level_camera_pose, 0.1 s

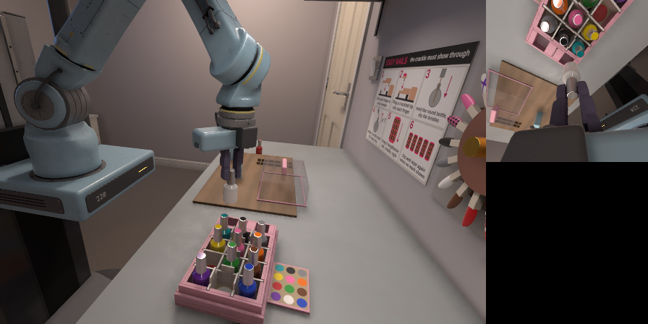R -7 180 418, 0 100 0, -82 0 -57, 14. Base. Camera 342, 2 36 93, 100 -6 0
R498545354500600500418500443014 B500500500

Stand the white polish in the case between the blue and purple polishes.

R498545341500600499418500443000
